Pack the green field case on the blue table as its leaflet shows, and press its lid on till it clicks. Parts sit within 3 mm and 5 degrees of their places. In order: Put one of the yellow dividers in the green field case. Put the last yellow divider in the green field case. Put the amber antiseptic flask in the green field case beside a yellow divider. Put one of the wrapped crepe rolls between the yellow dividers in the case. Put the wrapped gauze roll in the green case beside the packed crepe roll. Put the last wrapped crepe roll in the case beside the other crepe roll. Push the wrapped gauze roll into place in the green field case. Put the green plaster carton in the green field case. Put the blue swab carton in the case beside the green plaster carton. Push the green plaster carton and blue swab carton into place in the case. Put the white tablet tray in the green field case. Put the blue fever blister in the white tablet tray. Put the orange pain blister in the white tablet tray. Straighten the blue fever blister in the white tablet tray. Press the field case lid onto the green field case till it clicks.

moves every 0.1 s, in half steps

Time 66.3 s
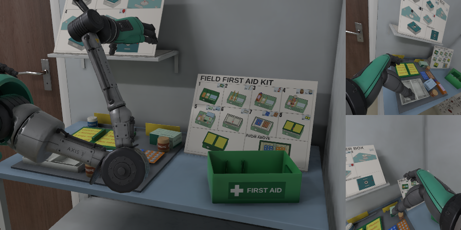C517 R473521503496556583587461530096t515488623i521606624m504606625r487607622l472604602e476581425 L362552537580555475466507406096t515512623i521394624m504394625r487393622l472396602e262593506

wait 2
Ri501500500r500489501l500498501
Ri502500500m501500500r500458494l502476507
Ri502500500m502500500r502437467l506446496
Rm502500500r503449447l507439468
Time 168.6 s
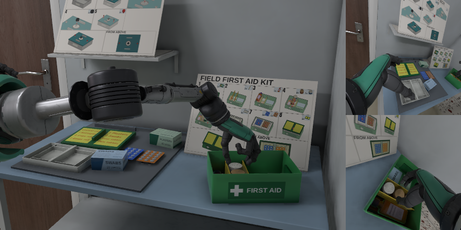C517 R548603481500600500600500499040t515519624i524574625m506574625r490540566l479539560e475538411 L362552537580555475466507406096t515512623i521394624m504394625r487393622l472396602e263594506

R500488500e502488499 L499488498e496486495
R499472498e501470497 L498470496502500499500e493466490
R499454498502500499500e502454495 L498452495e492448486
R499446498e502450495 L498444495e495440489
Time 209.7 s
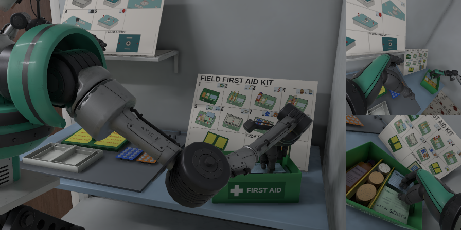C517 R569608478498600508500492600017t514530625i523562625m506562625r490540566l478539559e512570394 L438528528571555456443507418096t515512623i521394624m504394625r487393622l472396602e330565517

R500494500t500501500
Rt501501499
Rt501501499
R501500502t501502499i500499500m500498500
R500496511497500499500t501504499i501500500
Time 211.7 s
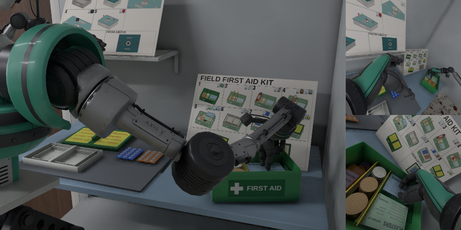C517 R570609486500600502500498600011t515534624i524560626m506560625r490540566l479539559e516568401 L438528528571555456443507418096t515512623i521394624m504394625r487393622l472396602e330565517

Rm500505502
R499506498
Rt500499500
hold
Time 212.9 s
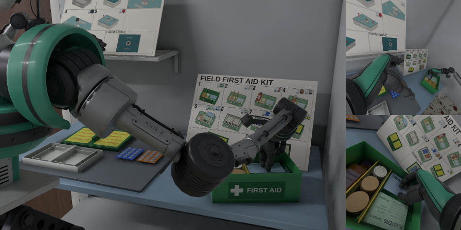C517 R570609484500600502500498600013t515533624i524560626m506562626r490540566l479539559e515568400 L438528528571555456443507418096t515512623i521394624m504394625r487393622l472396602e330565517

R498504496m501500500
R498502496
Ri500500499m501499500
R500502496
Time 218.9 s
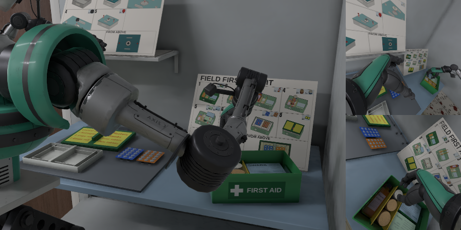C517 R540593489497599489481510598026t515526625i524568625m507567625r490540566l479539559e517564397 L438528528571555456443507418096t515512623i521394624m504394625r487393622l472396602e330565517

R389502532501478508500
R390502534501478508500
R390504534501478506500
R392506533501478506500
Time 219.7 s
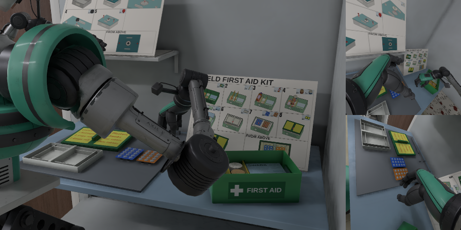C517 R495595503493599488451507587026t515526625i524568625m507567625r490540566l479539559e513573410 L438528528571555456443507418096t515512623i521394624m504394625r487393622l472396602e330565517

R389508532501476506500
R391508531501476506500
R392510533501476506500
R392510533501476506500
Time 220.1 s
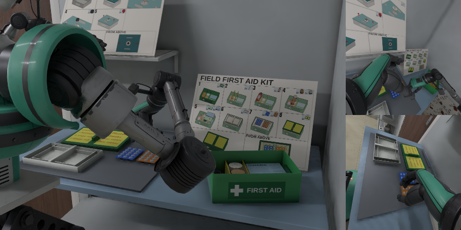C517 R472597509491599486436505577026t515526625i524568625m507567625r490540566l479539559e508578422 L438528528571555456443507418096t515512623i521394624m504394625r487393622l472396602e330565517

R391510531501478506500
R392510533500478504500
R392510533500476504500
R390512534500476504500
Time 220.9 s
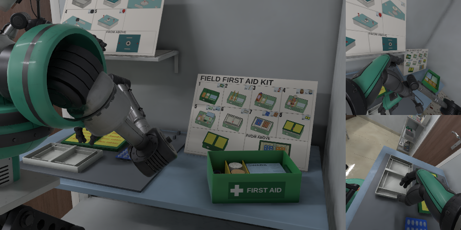C517 R428602523491598482414502552026t515526625i524568625m507567625r490540566l479539559e488582450 L438528528571555456443507418096t515512623i521394624m504394625r487393622l472396602e330565517

R394512532500476504500e445478564
R402516531502478504500e449476558
R433528521501484502500
R463536510501492502500
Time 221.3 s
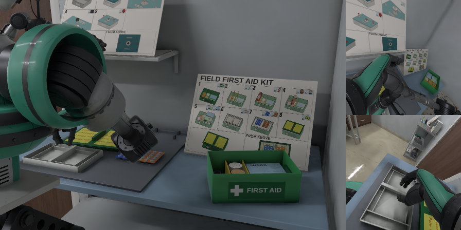C517 R409606529493598480407501538026t515526625i524568625m507567625r490540566l479539559e477578461 L438528528571555456443507418096t515512623i521394624m504394625r487393622l472396602e330565517

R488526503
hold
hold
hold
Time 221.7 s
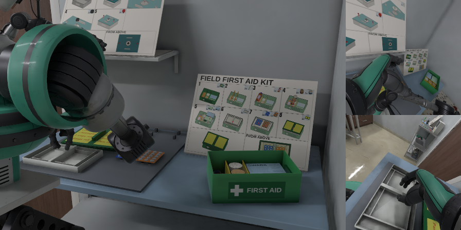C517 R407609529492598480407500537026t515526625i524568625m507567625r490540566l479539559e475579461 L438528528571555456443507418096t515512623i521394624m504394625r487393622l472396602e330565517

R503514501500498500500
R505528502502496499500
R505534502
R503526501
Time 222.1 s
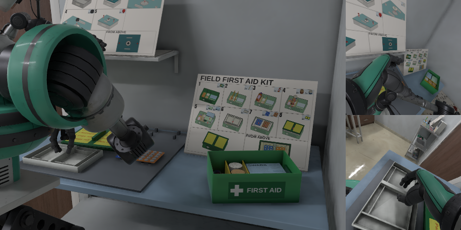C517 R408614530493598481406500535026t515526625i524568625m507567625r490540566l479539559e475580461 L438528528571555456443507418096t515512623i521394624m504394625r487393622l472396602e330565517

R500514500
hold
hold
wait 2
Rt500506500i500496500m500495500
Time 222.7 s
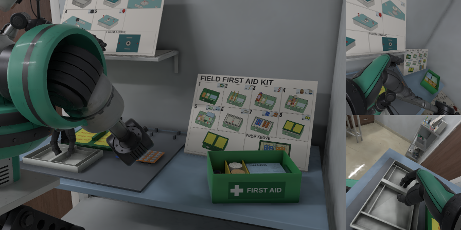C517 R408616530493598481406500535026t515527625i524568625m507567625r490540566l479539559e475580460 L438528528571555456443507418096t515512623i521394624m504394625r487393622l472396602e330565517

hold
R500500500t500506499i500496500m500495500
Rt500506500i500495500m500495500
Rt500505500m500495500
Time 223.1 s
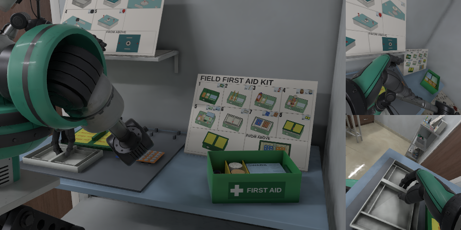C517 R408616530493598481406500535012t515534625i524562625m507561625r490540566l479539559e475580460 L438528528571555456443507418096t515512623i521394624m504394625r487393622l472396602e330565517

Ri500495500m500495500
Rt500501500i500495500m499500500
Rt500502499i500499500m500498499
Rt501511496i499497498m499495497r500500499l500500499
Rt502520493i498493497m500490496r500500497l500500497
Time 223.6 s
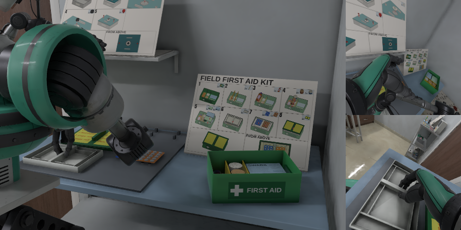C517 R408616530493598481406500535009t515536625i524560626m506559625r490540566l479539559e475580460 L438528528571555456443507418096t515512623i521394624m504394625r487393622l472396602e330565517

Rt503524491i498490496m499488495
Rr500500497
R501484502t502522491r500500497l501501498
R502458504i498490496l501501498
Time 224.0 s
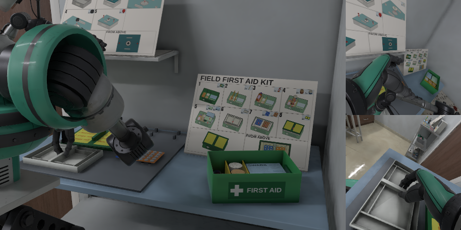C517 R408615530493598481406500535006t515538624i523559625m506559625r490540562l479540556e475580461 L438528528571555456443507418096t515512623i521394624m504394625r487393622l472396602e330565517

R513444501500510500500r500500497l501501498
R535450491500524500500r500500497l500500498
R561464479497536499500
R578472469497540499500r500501498l500500498
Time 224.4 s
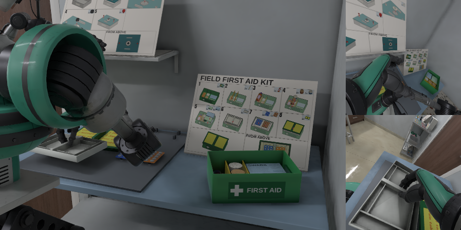C517 R414605528490598482413500548006t515538624i523559625m506559625r490540559l479540553e481580457 L438528528571555456443507418096t515512623i521394624m504394625r487393622l472396602e330565517

R590476466499540498500
R595478464499538498500
R599480462497538499500t502521491r499501499l500501499
R598482460497540499500
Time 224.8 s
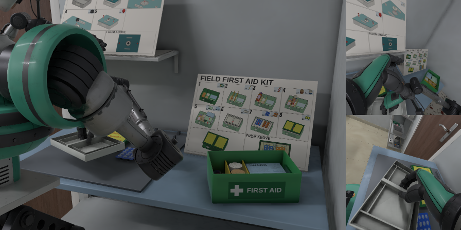C517 R433601521486598485430501571006t515538624i523559625m506559625r490541557l479541552e494582443 L438528528571555456443507418096t515512623i521394624m504394625r487393622l472396602e330565517

R600482459499540498500
R601482461499540498500r500501499
R601484461499538498500
R599486462499540498500
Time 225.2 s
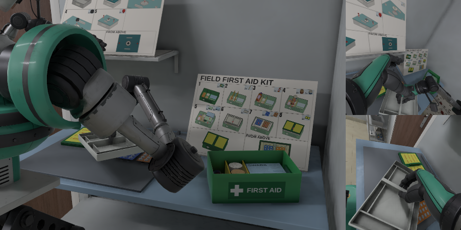C517 R454597513483598489453501588006t515538624i523559625m506559625r490542556l478541551e505581426 L438528528571555456443507418096t515512623i521394624m504394625r487393622l472396602e330565517

R598486460499540498500
R598486460499540498500
R596486461499538498500
R595488462499538498500
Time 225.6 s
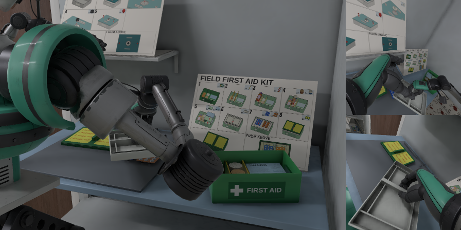C517 R474595506482598495479501598006t515538624i523559625m506559625r490542556l478541551e512574408 L438528528571555456443507418096t515512623i521394624m504394625r487393622l472396602e330565517

R595490462499540498500e515464425
R593490463499540498500
R591490463499540498500
R589490464499540498500
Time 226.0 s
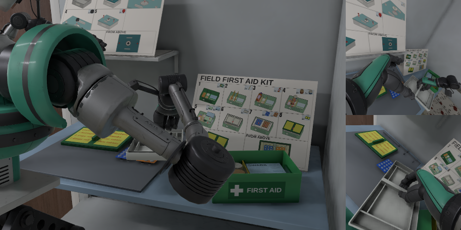C517 R493593498481598500508501600006t515538624i523559625m506559625r490542556l478541551e514567393 L438528528571555456443507418096t515512623i521394624m504394625r487393622l472396602e330565517

R589492464500540500500t501521491r500501499
R587492465500540500500
R587494465501540497500
R586494466501540497500
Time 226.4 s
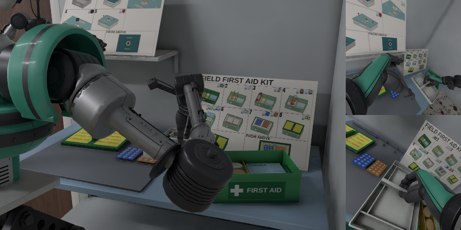C517 R510591491482598506535500594006t515538624i523559625m506559625r490543556l478541551e511566383 L438528528571555456443507418096t515512623i521394624m504394625r487393622l472396602e330565517

R584496467499540498500
R582496468500540500500
R580496468500540500500
R578498469500542500500
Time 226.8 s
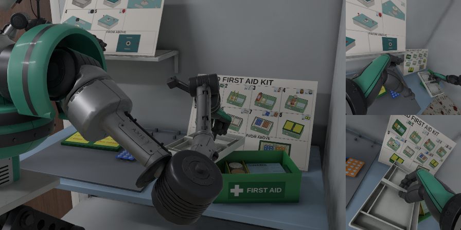C517 R527590485485598512560500580006t515538624i523559625m506559625r490543556l478541551e507569379 L438528528571555456443507418096t515512623i521394624m504394625r487393622l472396602e330565517

R576500468500542500500
R572500470502540499500
R570500471502540499500
R567500474500540500500t501520492m500488494
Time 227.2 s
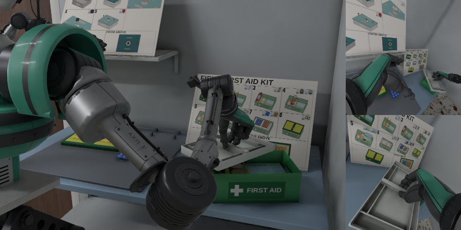C517 R542590479489598517580499560006t515538624i523559625m506559625r490543556l478541551e504571378 L438528528571555456443507418096t515512623i521394624m504394625r487393622l472396602e330565517

R565500475500540500500
R561500475500540500500
R556500477502540499500
R550502480500540500500
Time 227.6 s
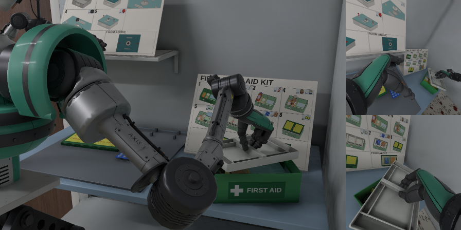C517 R555590474493598520594499535006t515537624i523559625m507559625r490543556l478541551e505572380 L438528528571555456443507418096t515512623i521394624m504394625r487393622l472396602e330565517

R545504482500540500500
R538504483500540500500e512494512
R527510488500536500500
R515518493500528500500
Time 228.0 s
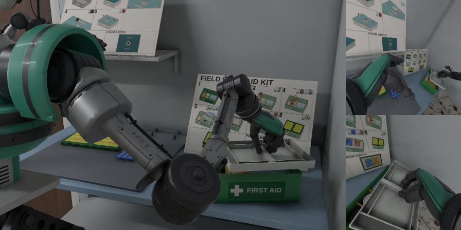C517 R563591470498598521600500509006t515537624i523559625m507559625r490543556l478541551e507571383 L438528528571555456443507418096t515512623i521394624m504394625r487393622l472396602e330565517

R505518498500518500500
R502510499
hold
R500500500499500498500
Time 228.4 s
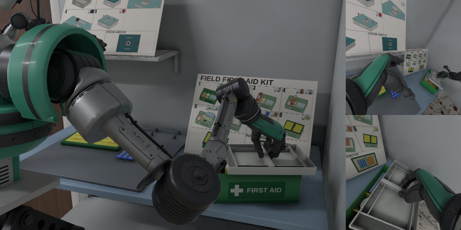C517 R564594470500598521600500500006t515537624i523559625m507559625r490543556l478541551e507572384 L438528528571555456443507418096t515512623i521394624m504394625r487393622l472396602e330565517

hold
hold
R484496514494502496500
R472494526490502492500
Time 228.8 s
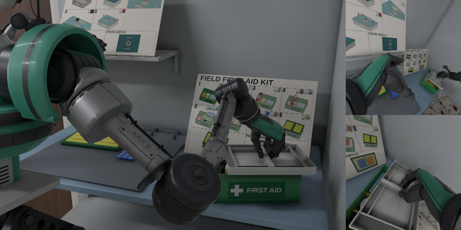C517 R563594471502598519600498500006t515537624i523559625m507559625r490543556l478541551e507572384 L438528528571555456443507418096t515512623i521394624m504394625r487393622l472396602e330565517

R465494533486502489500
R468498532486502489500
R479508521490500493500
R491518509
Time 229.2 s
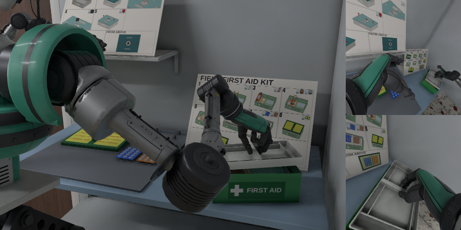C517 R558594476509599511600491499006t515537624i523559625m507559625r490543556l478541551e512569389 L438528528571555456443507418096t515512623i521394624m504394625r487393622l472396602e330565517

R496516502
R493506503
R492498506
R492498506
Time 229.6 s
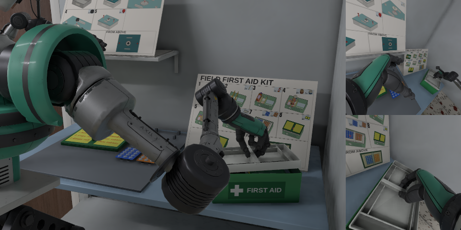C517 R556596477509599510600491500006t515537624i523559625m507559625r490543556l478541551e511570390 L438528528571555456443507418096t515512623i521394624m504394625r487393622l472396602e330565517

R495502502503500503500
R497508499506500504500e496502491
R501510497509500505500i500491497m498487493
R501510497510500507500
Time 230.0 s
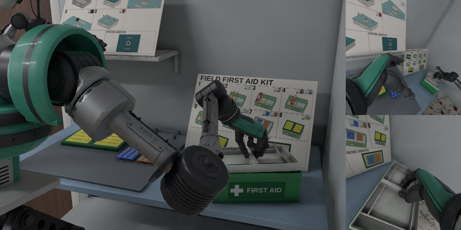C517 R556598478506599514600494499006t515537624i523559625m507559625r490543556l478541551e510571389 L438528528571555456443507418096t515512623i521394624m504394625r487393622l472396602e330565517

R501508497510500507500
R499510498507500506500
R499510498
R500510500
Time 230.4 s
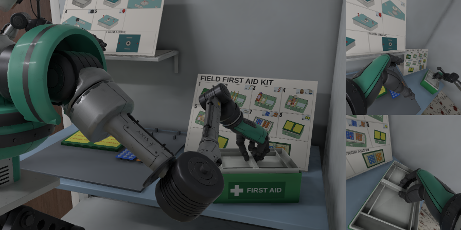C517 R556600477503598519600497499006t515538624i525559625m507559625r490543556l478541551e508572387 L438528528571555456443507418096t515512623i521394624m504394625r487393622l472396602e330565517

R500508500
R502508499
hold
hold
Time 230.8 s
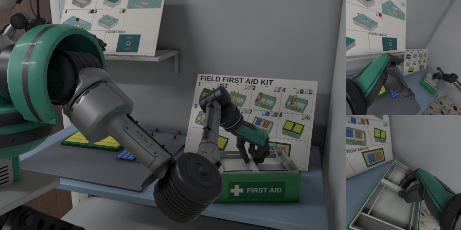C517 R556601477503598519600497499006t515537624i525559625m507559625r490543556l478541551e508573387 L438528528571555456443507418096t515512623i521394624m504394625r487393622l472396602e330565517

hold
R499504498
R499508498
R500510500
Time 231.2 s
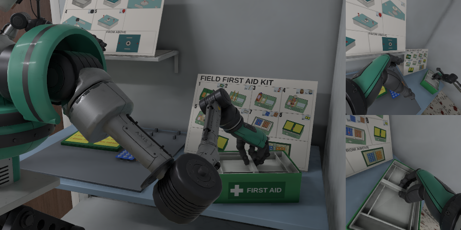C517 R556603477503598519600497499006t515537624i525559625m507559625r490543556l478541551e508573387 L438528528571555456443507418096t515512623i521394624m504394625r487393622l472396602e330565517

R502510499
R502510499
R501510497
hold
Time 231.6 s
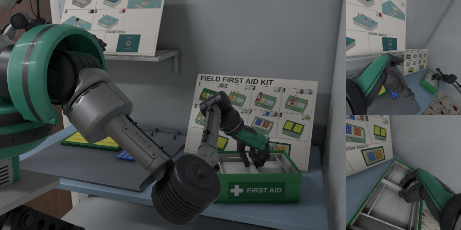C517 R557604477503598519600497499006t515537624i525559625m507559625r490543556l478541551e507574387 L438528528571555456443507418096t515512623i521394624m504394625r487393622l472396602e330565517

hold
R500506500
hold
Rt501515495i498493498m499490496
Rt500505499i499498500m500497499
Rt500499500i500501500m500501500
Rt500499500i501501500m500501500
Rt500499500i501502500m500502500
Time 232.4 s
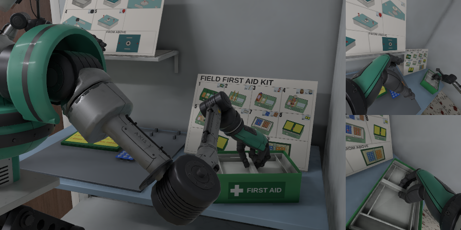C517 R557605477503598519600497499010t515535624i524560625m507560625r490543556l478541551e507574387 L438528528571555456443507418096t515512623i521394624m504394625r487393622l472396602e330565517

Rt500498500i500502500m500502500
Rt500493500i500506500m500506500r500499501l500499501
Rt500491500i499506500m500506500r500499502l501498503
Rt500493500r500498506l500498505
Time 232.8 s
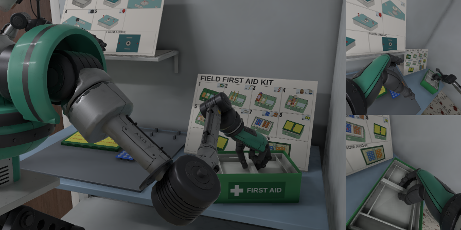C517 R557605477503598519600497499021t515529624i525565625m507565625r490542557l478540552e507574387 L438528528571555456443507418096t515512623i521394624m504394625r487393622l472396602e330565517

Rr500499504l500499503
Rl500500502
Rr500498503l501500502
Rr500498503
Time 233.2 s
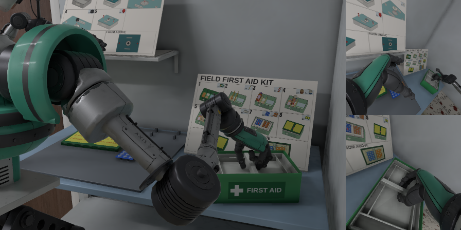C517 R557605477503598519600497499026t515526624i524567625m507567625r490540562l479539556e507574387 L438528528571555456443507418096t515512623i521394624m504394625r487393622l472396602e330565517

Rr500499503
Rr500500502l500500502
hold
Rr500501501l500500502
R500494500t500498500i500503500m499503500r500501501
R500468500t500492500i500508500m499508500
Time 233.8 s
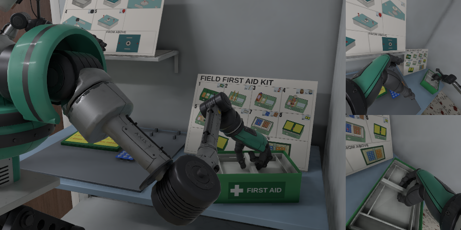C517 R557605477503598519600497499027t515526624i524568625m507568625r490540565l479539559e507574387 L438528528571555456443507418096t515512623i521394624m504394625r487393622l472396602e330565517

R495442502t500487500i500513500m500513500
R465442520498488496500t501483500i500516500m500516500e517482508
R431462542498476495500t501482500i500517500m500518500e517484512
R408484554495470494500t500482500i500517500m500518500
